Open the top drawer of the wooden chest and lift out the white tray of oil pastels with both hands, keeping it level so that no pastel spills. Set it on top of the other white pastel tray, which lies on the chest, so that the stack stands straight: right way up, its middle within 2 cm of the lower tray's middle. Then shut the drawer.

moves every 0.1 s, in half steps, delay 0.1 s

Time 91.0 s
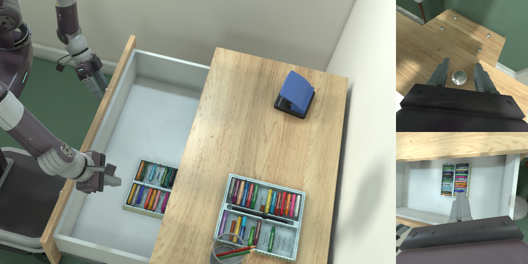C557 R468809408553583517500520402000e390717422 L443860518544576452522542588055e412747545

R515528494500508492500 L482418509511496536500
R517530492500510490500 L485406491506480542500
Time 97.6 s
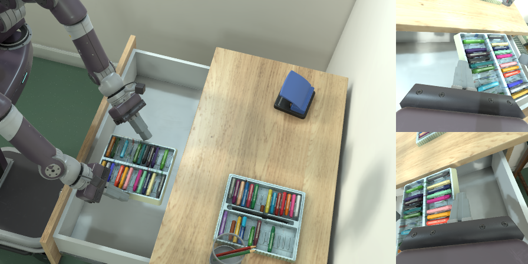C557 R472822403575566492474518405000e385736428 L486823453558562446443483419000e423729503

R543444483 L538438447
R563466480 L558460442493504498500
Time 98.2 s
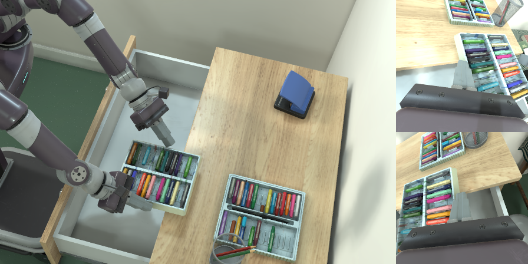C557 R491813391575566492474518405000e397730420 L505813440558561446442483420000e425730501

R569494487 L562490450493504496500
R562496491505496495500 L554492454
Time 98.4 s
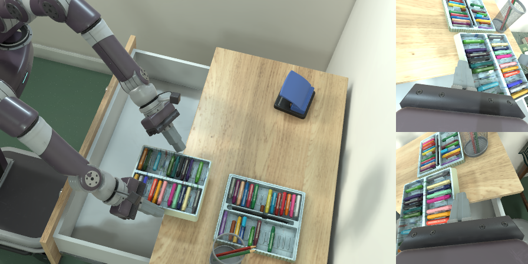C557 R498813387576565492474518405000e402733417 L512812436558561446442484420000e429735499

R554498495 L547490457
R547496497 L539490459491502498500
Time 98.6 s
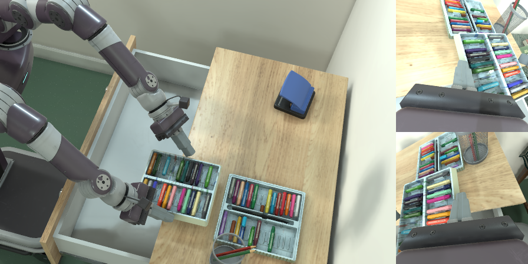C557 R505813384576564492474518405000e407736415 L518813433559560445442484420000e433741497

R541496500 L534490463
R534496504 L527492467
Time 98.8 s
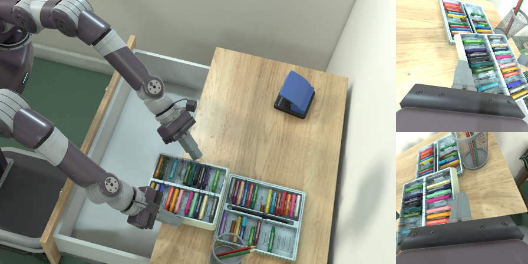C557 R509813381576564492474518405000e410739413 L523813431559559445442484420000e435745496

R521496511 L513492476
L500494482
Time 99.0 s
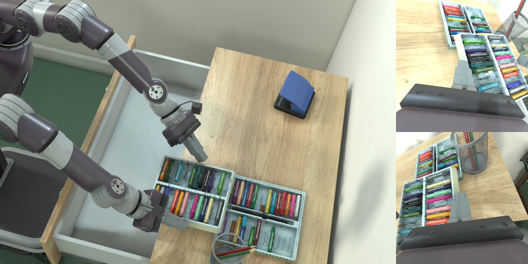C557 R512813380577564492474519405000e412742412 L526812429559559445442484420000e437749495

hold
hold
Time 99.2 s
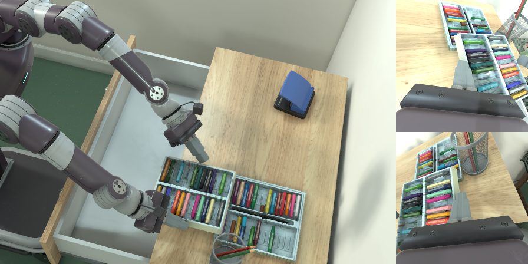C557 R512813380577564492474519405000e413742412 L527812429560559445442484420000e437750495

hold
L494496485
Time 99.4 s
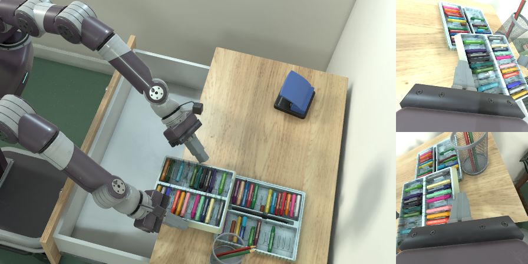C557 R512813380577564492474519405000e413742412 L527812429560558445442484420000e437750495

R505498521 L496496484
R513504519505494495500 L502502483493504498500
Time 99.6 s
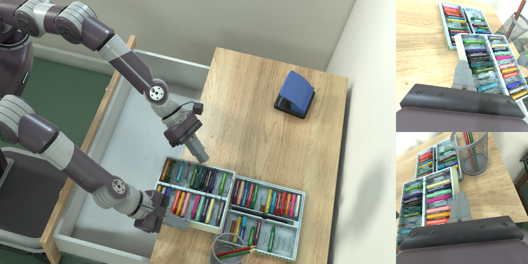C557 R512813380577564492474519405000e413742412 L527812429560558445442484420000e437751495

R520510516504494491500 L507510480494504493500
R522516515502494491500 L511514479494502493500
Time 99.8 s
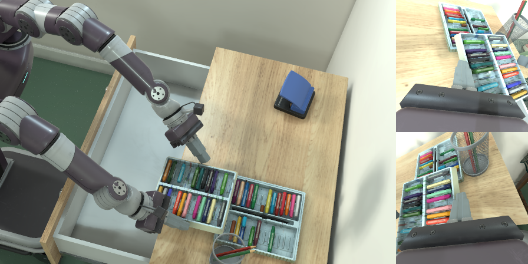C557 R514814379578562492475519405000e413744412 L528813429561557444442484420000e438752495

R520516516502496491500 L509516479493502496500
R515516517504496493500 L504514483493504498500
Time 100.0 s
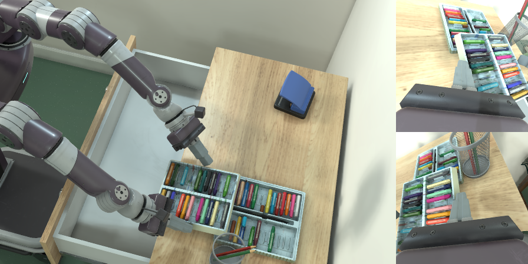C557 R516816379579560491476518405000e414747411 L530815428562555445442486420000e439755494

R511514520 L498512484493504498500
R507512521 L494510485
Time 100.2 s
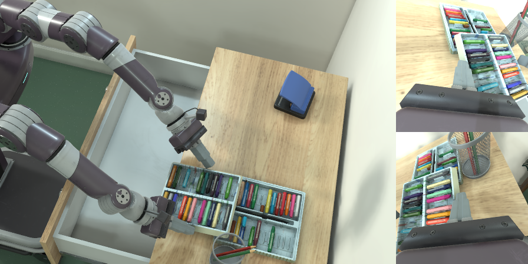C557 R517818378580559491476519405000e415750411 L531817428563554444441486420000e439758494

R502510518 L493508487
R494504500 L495500505
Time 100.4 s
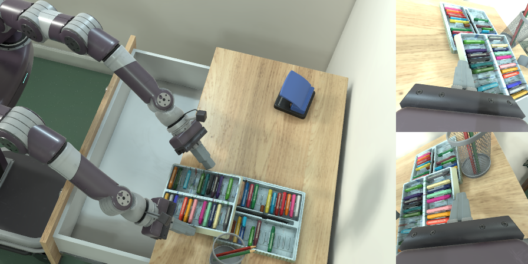C557 R518820378580559491476519405000e416751411 L532819428563554444441486420000e440759494

R485494483 L496492526
R469476481502498500500 L495480538
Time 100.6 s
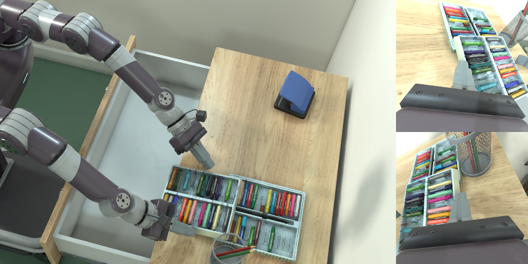C557 R517820377581559493477520405000e416752410 L532819429562553443440485421000e440759494

R454466497498500500500 L486470536
R445464520494500501500 L471468534501500504500
